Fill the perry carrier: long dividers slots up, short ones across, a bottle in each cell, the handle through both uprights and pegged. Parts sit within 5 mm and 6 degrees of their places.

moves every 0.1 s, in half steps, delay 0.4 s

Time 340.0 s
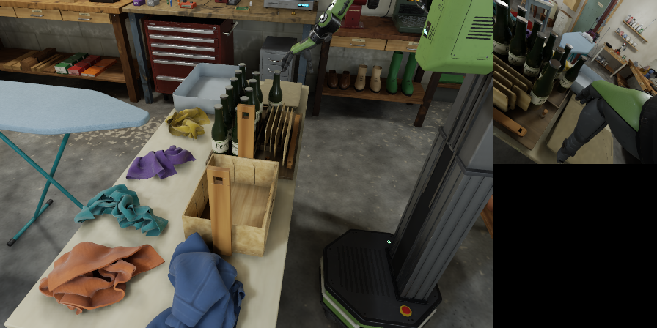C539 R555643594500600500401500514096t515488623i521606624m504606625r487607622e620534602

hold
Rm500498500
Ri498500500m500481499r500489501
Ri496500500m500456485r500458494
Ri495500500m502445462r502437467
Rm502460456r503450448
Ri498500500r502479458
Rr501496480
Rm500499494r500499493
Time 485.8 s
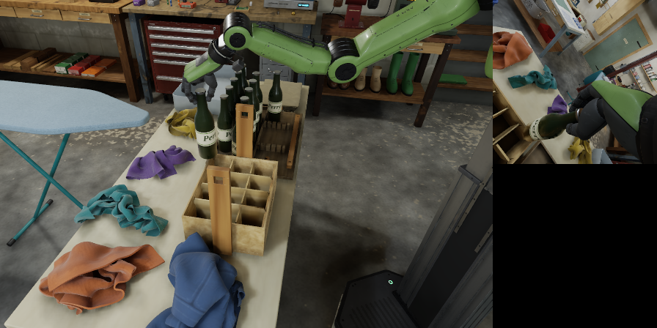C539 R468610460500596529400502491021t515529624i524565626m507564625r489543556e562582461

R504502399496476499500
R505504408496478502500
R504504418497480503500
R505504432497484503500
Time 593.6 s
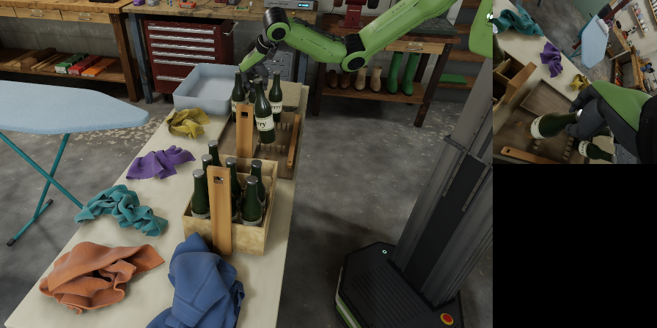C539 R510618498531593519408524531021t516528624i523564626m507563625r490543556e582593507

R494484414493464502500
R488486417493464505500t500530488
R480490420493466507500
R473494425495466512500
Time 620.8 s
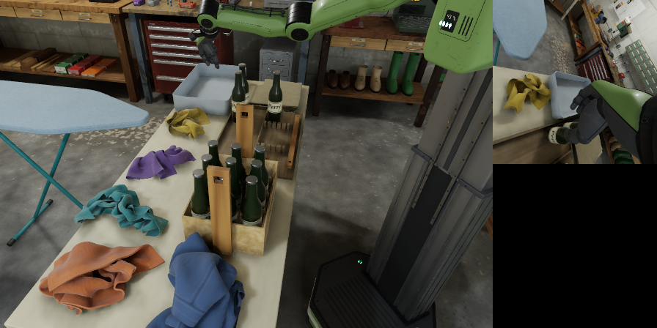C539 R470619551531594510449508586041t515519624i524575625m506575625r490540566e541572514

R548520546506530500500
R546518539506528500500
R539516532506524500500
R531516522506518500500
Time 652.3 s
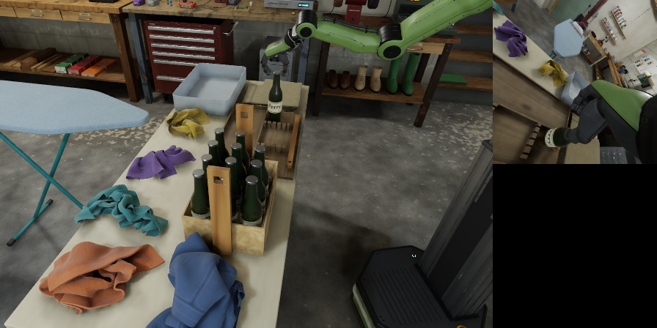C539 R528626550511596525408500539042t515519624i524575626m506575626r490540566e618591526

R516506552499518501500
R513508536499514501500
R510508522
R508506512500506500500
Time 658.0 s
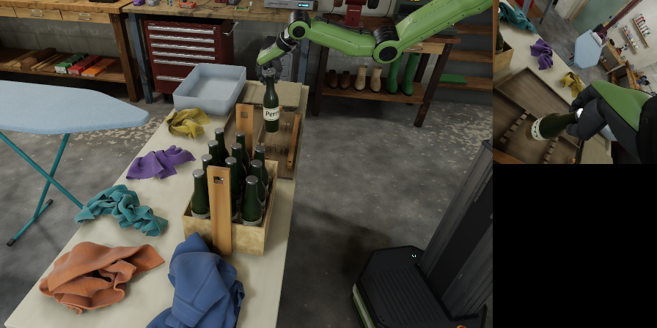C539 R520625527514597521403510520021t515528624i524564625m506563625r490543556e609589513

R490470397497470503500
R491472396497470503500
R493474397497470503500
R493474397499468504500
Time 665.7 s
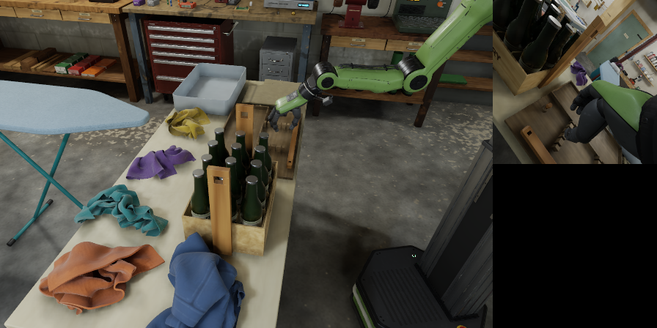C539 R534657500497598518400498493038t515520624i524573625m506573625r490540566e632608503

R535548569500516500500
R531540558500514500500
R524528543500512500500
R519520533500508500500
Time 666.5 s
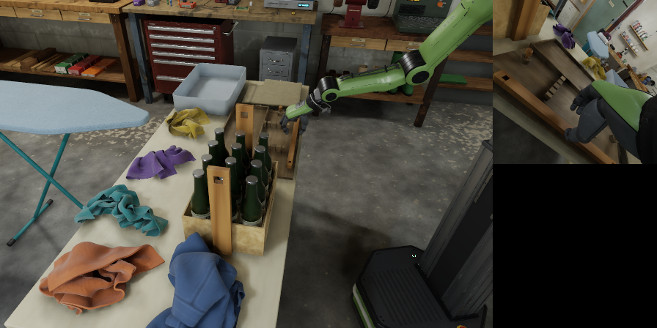C539 R547678528503599517402500518038t515520624i524573625m506573625r490540566e640608516

hold
hold
R500500500
hold
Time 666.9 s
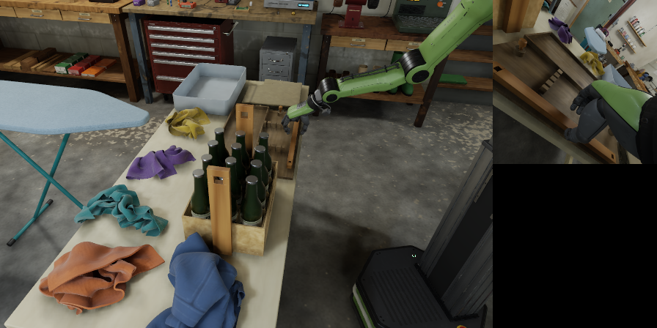C539 R549680532504599516402500521038t515520624i524573625m506573625r490540566e641608517

hold
R499500499
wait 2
R500508500
R500516500499498501500
R499524499
R500526500
R500524500497500500500
R500518500
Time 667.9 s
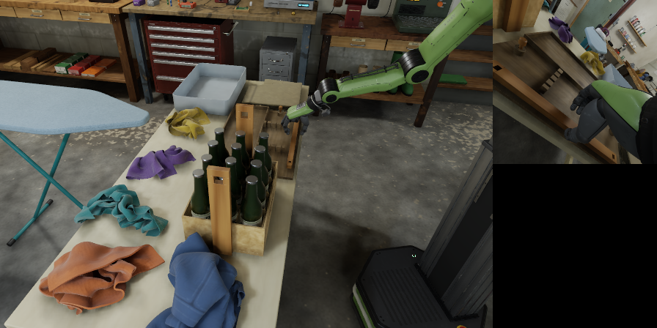C539 R549681532504599516402500521038t515520624i524573625m506573625r490540566e640608517

R501512499
R501508499
hold
hold
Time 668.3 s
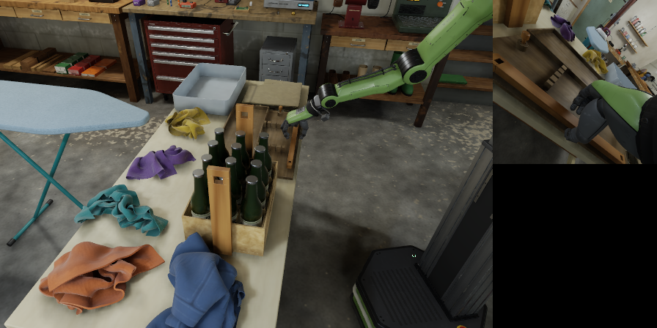C539 R549686532503599515402500520038t515520624i524573625m506573625r490540566e638607516

hold
Rt500505500i500495500m500495500
hold
Rt500505500i500495500m500495500
Rt500504500i500495500m500495500
Rt500504500i500495500m500495500
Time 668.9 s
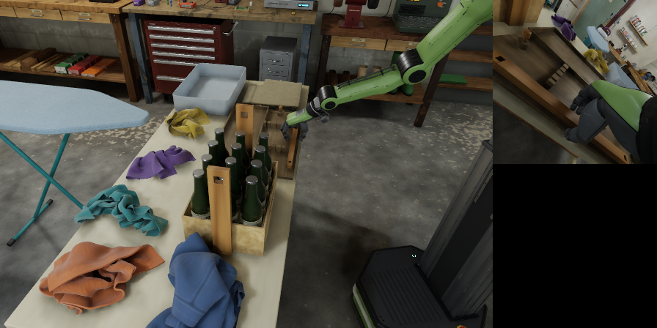C539 R549688531503599515402500520038t515520624i524573625m506573625r490540566e637607515

Rt500504500i500495500m500495500
Rt500504500i500495500m500495500
Rt500504500i500495500m500494500
Rt500500499i500499500m500499500
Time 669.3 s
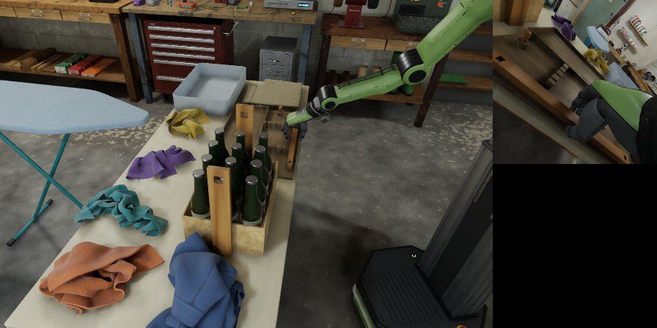C539 R549688531503599515402500520026t515526624i524567625m506567626r490540566e637607515

Rt501512496i499495498m500495497r500500498
Rt502524492i498490496m500490495r500500497
R500500500t503530488i498486494m499486493r500500497
Rr500500497
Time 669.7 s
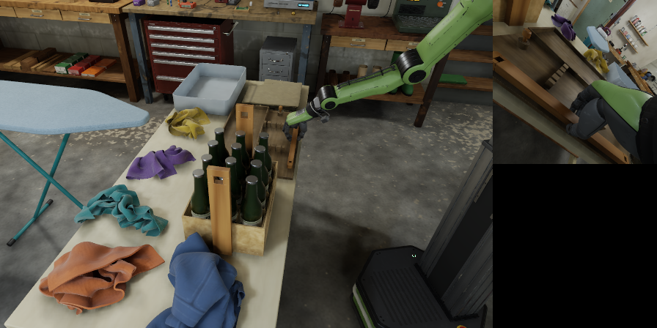C539 R549688531503599515402500520018t515529625i524562626m506562626r490540566e637607515

Rt503529488i498485494m499485493r500500497
Rr500500497
Rr500500497
hold
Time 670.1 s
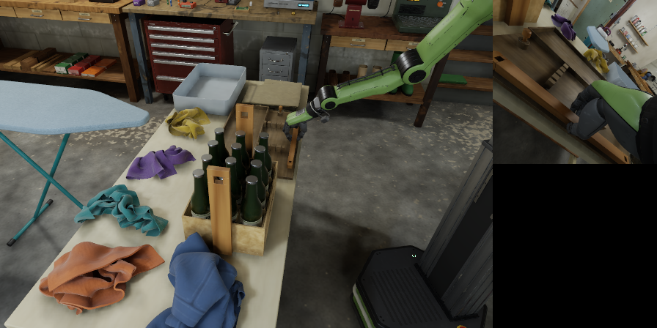C539 R549688532503599515402500520014t515532624i524561625m506561625r490540563e637607515

R500494500r500501497
R500486500
R500474500503500500500
R499464499r500501499
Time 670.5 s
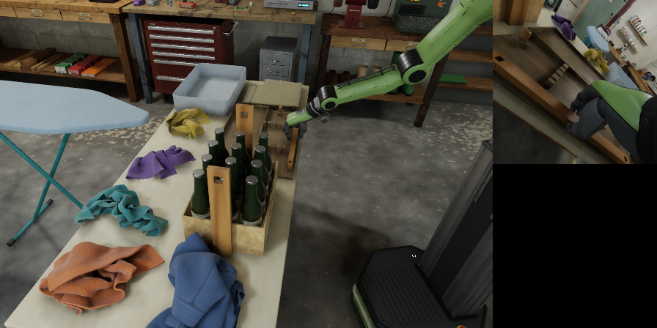C539 R549688532503599515402500520014t515532624i524561625m505561625r490540560e637607515

R491454498503500500500
R484448497
R470446495503500497500r500501499
R454442491
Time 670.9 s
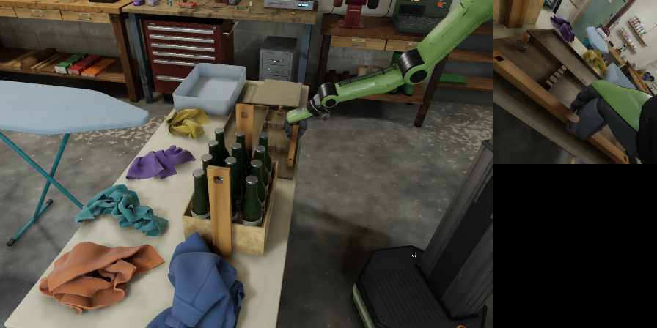C539 R549684532503599516402500520014t515532624i524561625m505561625r490541557e638608516

R441434488
R436430488500502500500
R436424488
R437422489
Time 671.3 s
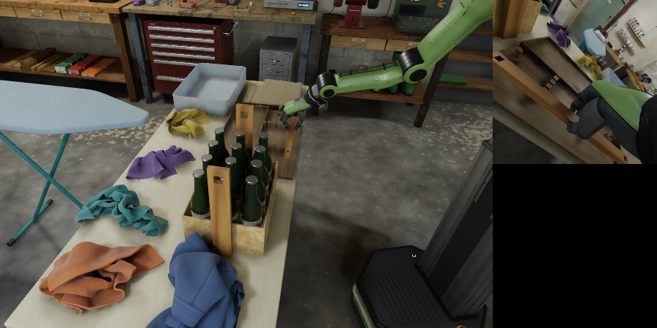C539 R544674531504598518402500520014t515532624i524561625m505561625r490542556e638607517

R438422488
R440420486
R441418485500498500500
R444418485499498501500
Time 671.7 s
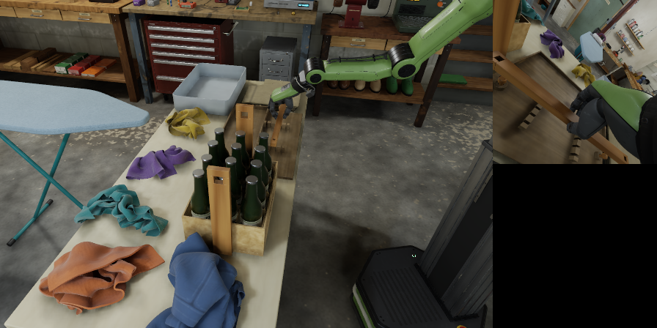C539 R531659528504598517402500521014t515532624i524561625m505561625r490543556e628603515

R450422484
R460432488497498500500
R467442492
R477456493
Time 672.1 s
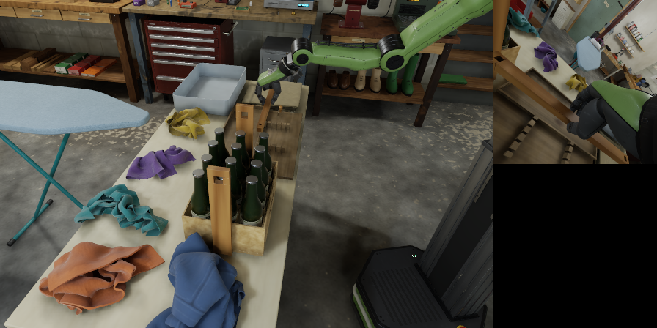C539 R518642525504598517402500520014t515532624i524561625m505561625r490543556e615595512

R484470494
R490482496
R496490499
R499494499500500503500
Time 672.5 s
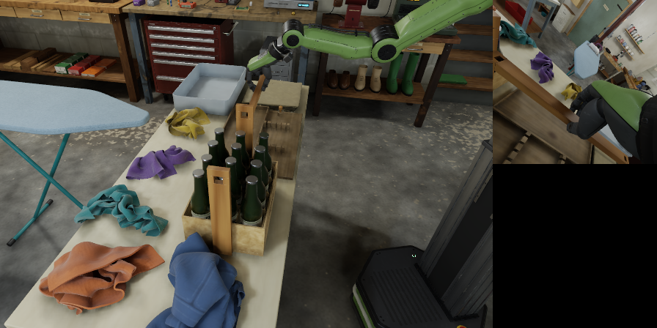C539 R510629523504599516402500519014t515532624i524561625m505561625r490543556e606587510

hold
hold
hold
R500502494500500503500
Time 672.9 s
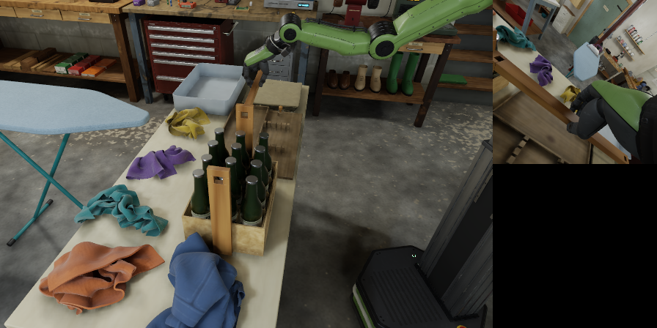C539 R508625522503599515402500519014t515532624i524561625m505561625r490543556e604584509

R499506489499500504500
R499506486
R498504487499500501500
R498502490499500501500
R497502492499500501500
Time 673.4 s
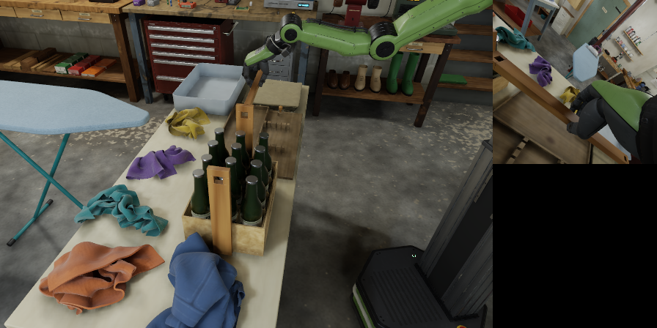C539 R508625522502599515402499519014t515532624i524561625m505561625r490543556e604585509

R498502493
R500500492
R500500492499500499500
R500502492
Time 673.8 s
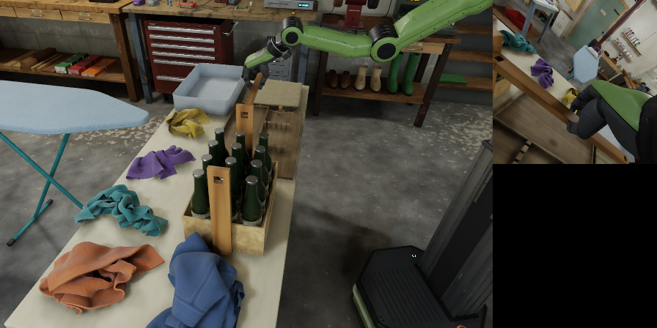C539 R508626519500599514402497519014t515532624i524561625m505561625r490543556e605586508

R498502493499500501500
R500502494499500501500
R500500494
hold
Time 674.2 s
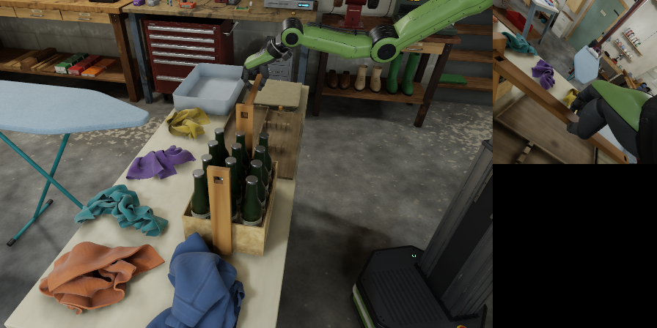C539 R507627518500599513402498518014t515532624i524561625m505561625r490543556e605586507

hold
hold
R498498490499500501500t503525490i497486495m500487494
R496498480496500502500t503523492i497487496m500488495
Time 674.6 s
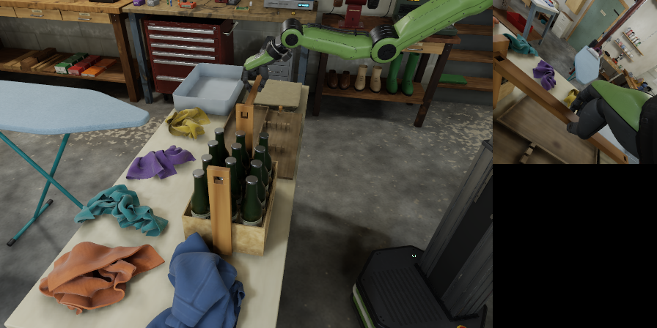C539 R507627517500599512402497519014t515532624i524561625m505561625r490543556e605586507

R494498468493500502500t503521493i497488496m500489495
R492498458492500503500t502519493i498489496m500490495
R490498451490500502500t502519494i498490497m500491496
R489498447489500503500t502518494
R488496441487500502500i499491497
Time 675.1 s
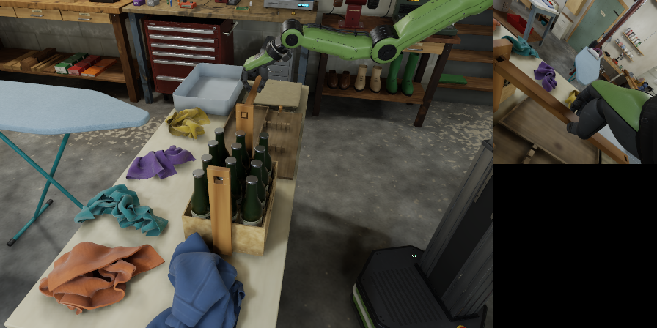C539 R507627515499599510402497519014t515531624i524561625m506561625r490543556e605586506

R487496440487500502500t502517495m500492497
R487494440487500502500
R490498442489500503500
R490496448489500503500
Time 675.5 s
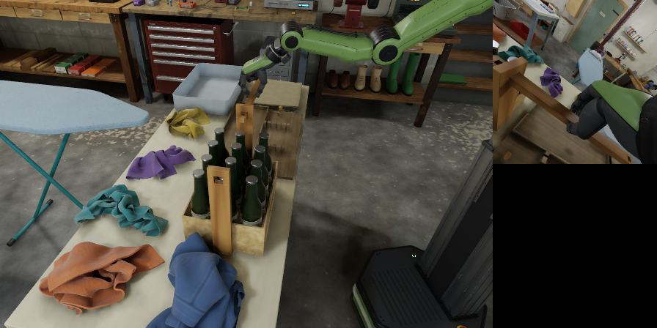C539 R505627505497600504402497519015t515531624i523561625m506561625r490543556e603586501

R491496457490500502500
R492496464493500502500m499493497
R494500473494500500500
R498500482496500502500
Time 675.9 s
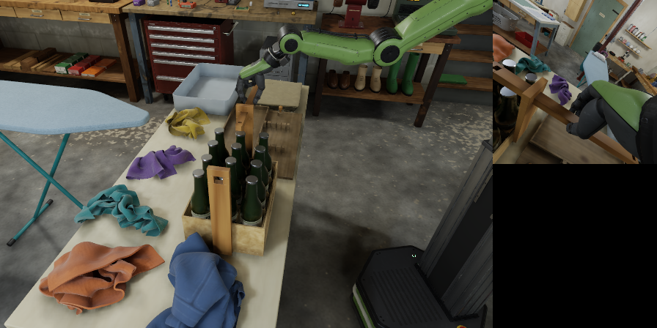C539 R502627492496600495402497519015t515531624i523560625m507561625r490543556e602585496

R499500486
hold
R500500492
hold
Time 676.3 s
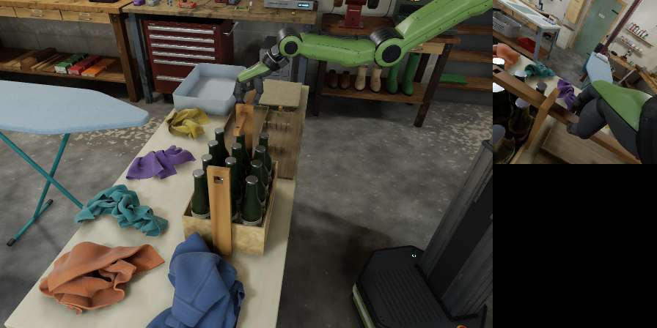C539 R501627485495599490402497520015t515531624i523560625m507561625r490543556e601583492

hold
Rt502509498i499496499m500496499
Rt501500500i500500501m500499500
Rt500499500i500502500m500502500
Rt500498500i500503500m500503500
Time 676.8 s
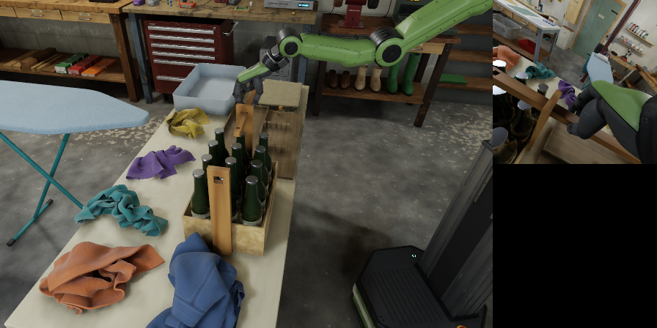C539 R501626484494599489402497520015t514531624i523560625m507561625r490543556e601583492

Rt500497499i500504499m500504499
Rt501493500i500508500m500508500r500499502
Rt501495500r500499505
Rr500499506
Rr500499506
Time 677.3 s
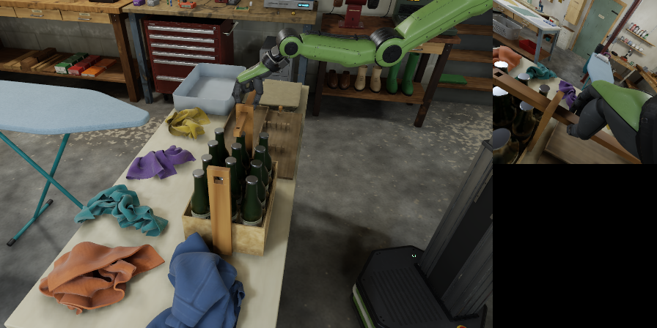C539 R501626483494599489402497519020t514528624i523563626m507564626r490543556e601583491

Rr500499505
R500494500t501498501i501503500m500502500r500499504
R500486500t501498501
R500472500t500498500
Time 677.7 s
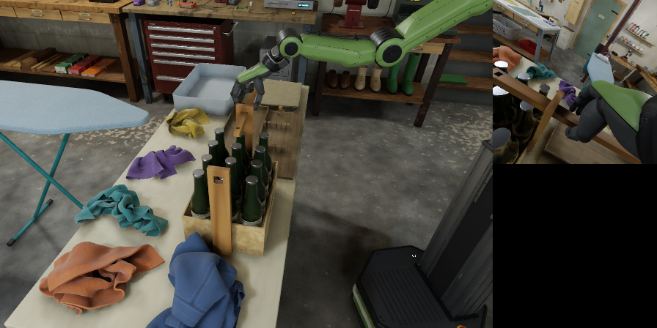C539 R501626483494599489402497519033t514523624i523570626m507571626r490541561e601583491

R499462501
R500454506500502500500
R499448513500504500500
R500450521501506501500
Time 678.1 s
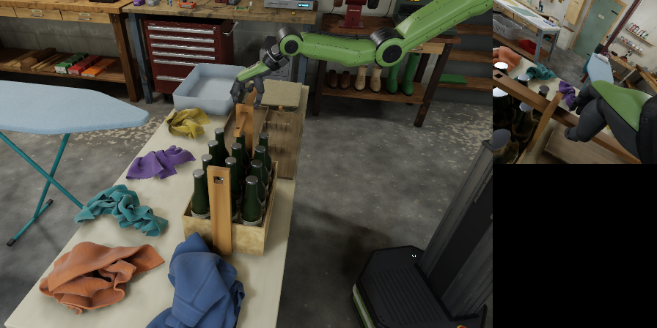C539 R501625483494599489402497520037t515521625i524573626m507573626r490540566e601583491

R497454530500506503500
R499464531500508503500
R497472527500506503500
R498482517501504501500
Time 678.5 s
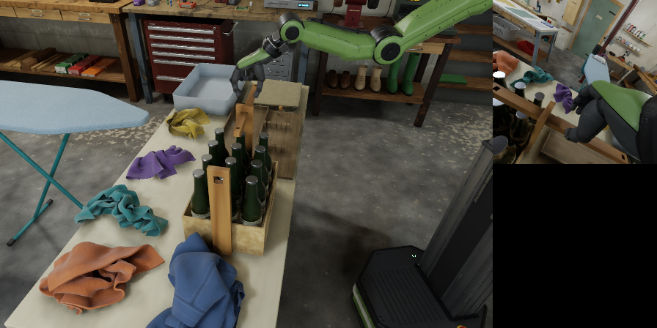C539 R500615485494599489402496521038t515520624i524573626m507573626r490540566e600582492

R499490507500502500500
hold
hold
B500500501
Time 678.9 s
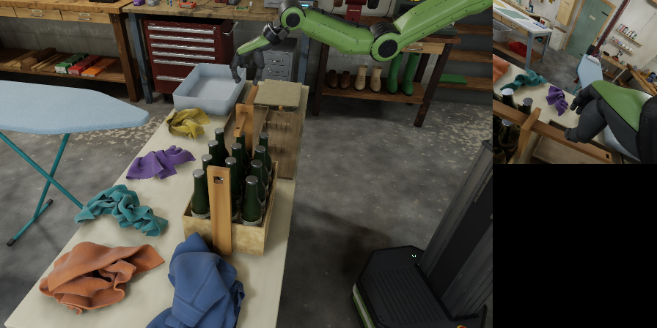C539 R500608491491599490404494526038t515520624i524573626m507573626r490540566e599581495

B500500508
B500500521
R500500497 B500500537
R500500494 B500500550
R500500494 B500500561
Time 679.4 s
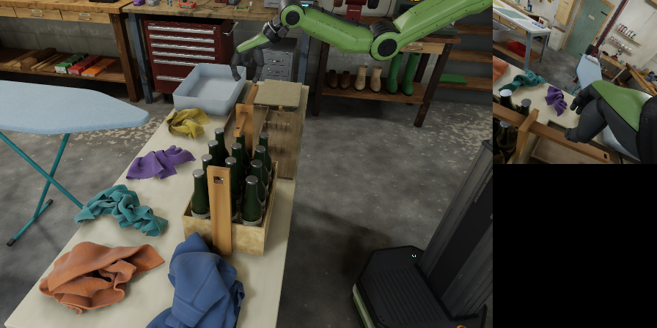C539 R500607491491599490404494527038t515520624i524573626m507573626r490540566e599580496

R500500497 B500500570
R500500497 B500500575
B500500576
B500500573
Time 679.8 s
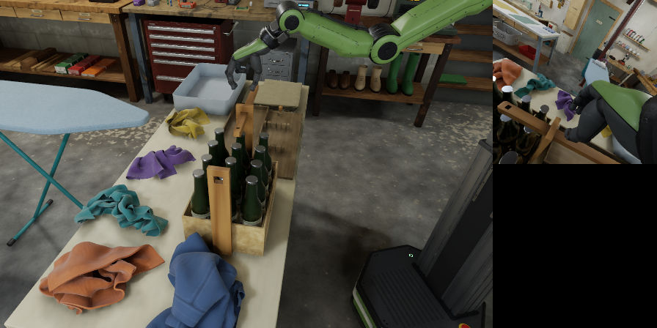C539 R497607473492599489402494517038t515520624i524573626m507573626r490540566e595580487

B500500568
B500500560
R500500503 B500500549
B501500535
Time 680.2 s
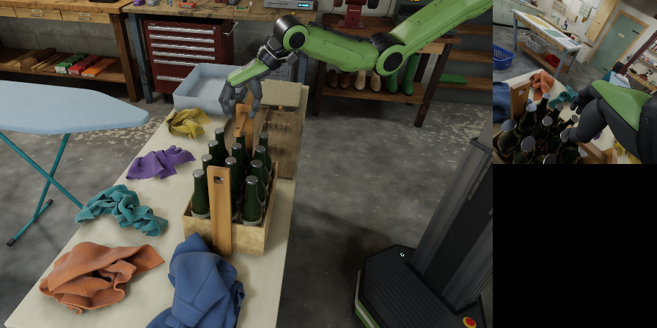C539 R497607431495599488400495496038t515520624i524573626m507573626r490540566e590580465

R500500503 B501500520
R500500503
R499500504
hold
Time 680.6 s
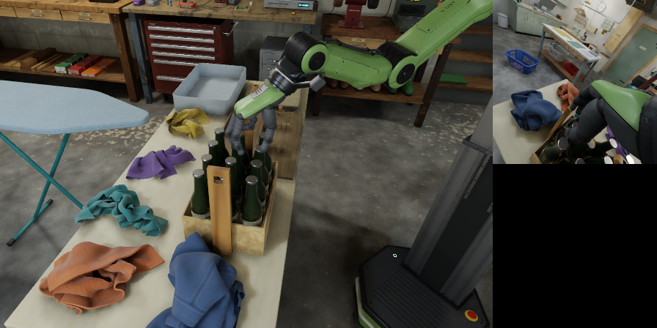C539 R504607397497599487402495479038t515520624i524573626m507573626r490540566e589580447

hold
hold
hold
R497502516501504499500
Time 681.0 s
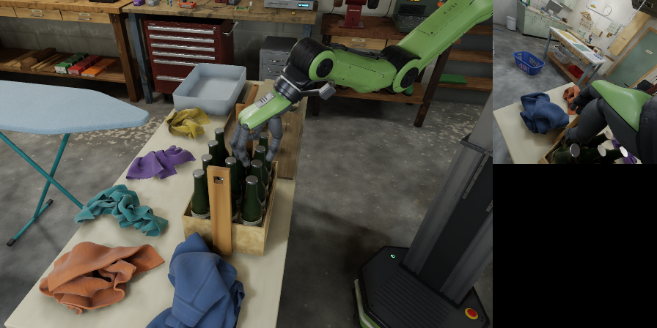C539 R505607390498599487403494475038t515520624i524573626m507573626r490540566e589580443

R492504536504508498500
R487508556504510498500
R484510569505514497500
R482512580508516497500
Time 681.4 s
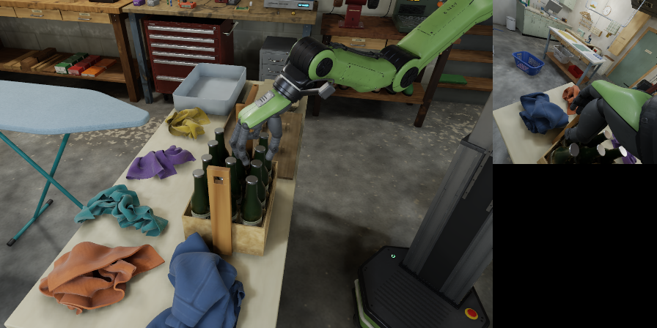C539 R505607391497599487403494475038t515520624i524573626m507573626r490540566e589580444

R481512587507518498500
R482512592507518498500
R484512593508518497500
R485508591510518498500
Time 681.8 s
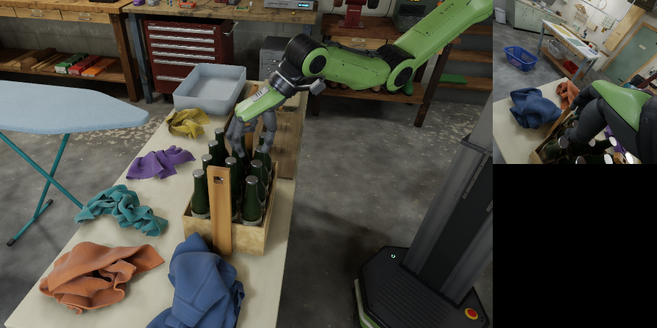C539 R503609401498600490402497483038t515520624i524573626m507573626r490540566e588581449

R487512593510518498500
R488512594508518500500
R492512592508518500500
R496514582508516500500
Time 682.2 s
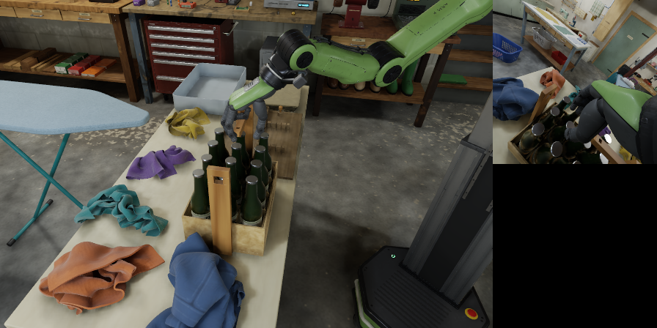C539 R498611420499600496400499495038t515520624i524573626m507573626r490540566e586583458

R498512568507514498500
R500512551507510498500
R501508538504508498500
R503508524504504498500
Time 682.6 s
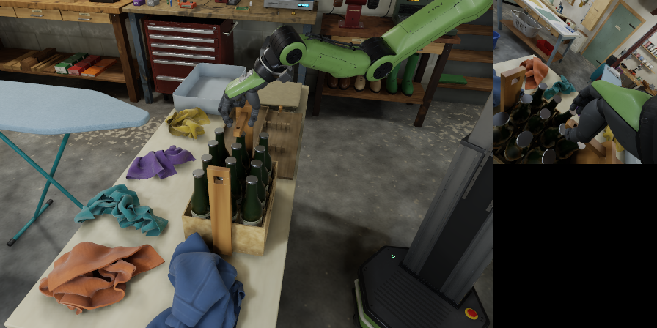C539 R496614439499600503400499509038t515520624i524573626m507573626r490540566e585584469

R502504515
R502502507
R500500503500502500500
hold
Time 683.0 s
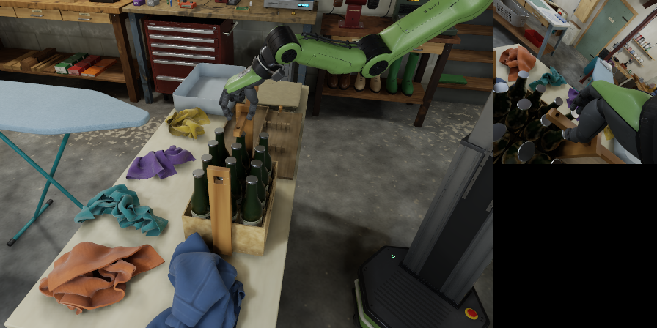C539 R495616451501600507401500517038t515520624i524573626m507573626r490540566e585584475

hold
R503510503503498500500
R504520504503496500500
R504528504
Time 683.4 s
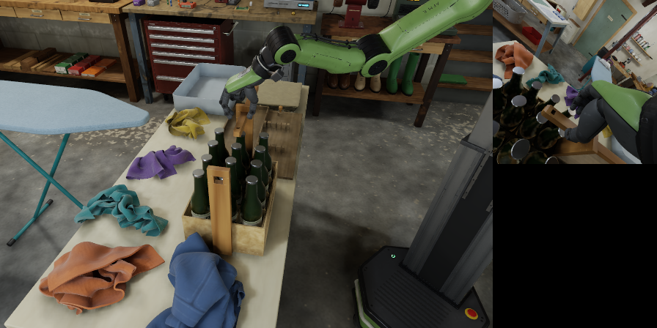C539 R495617453501600508402500518038t515520624i524573626m507573626r490540566e585584476

R503528503
R501524501
R500516500
hold
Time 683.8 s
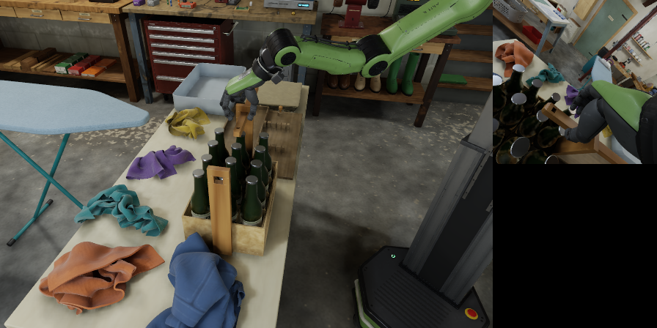C539 R496619454501600509401500517038t515520624i524573626m507573626r490540566e585585476

hold
Rt500505500i500494500m500495500
Rt500506500m500494500
Ri500493500m500494500
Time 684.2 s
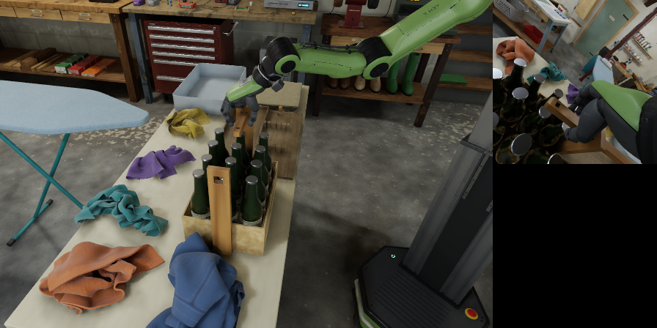C539 R496624454502600509401500516038t515520624i524573626m507573626r490540566e586586477

Rt500505500i500493500m500494500
Rt500504500i500493500m500494500
Rt500504500i500493500m500494500
Rt500504500m500494500
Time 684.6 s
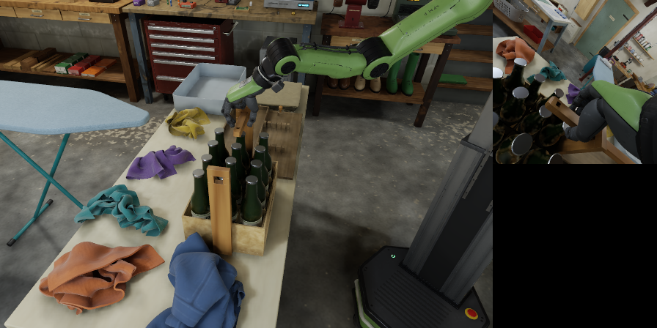C539 R496624454502600509401500516030t515524624i524569626m507569626r490540566e587586477

R501500499t500501499i499497499m500498499
Rt501508498i499495498m499497498r500500499
Rt502515495i498493497m499494496r500500497
Rt502518494i498491497m499492496
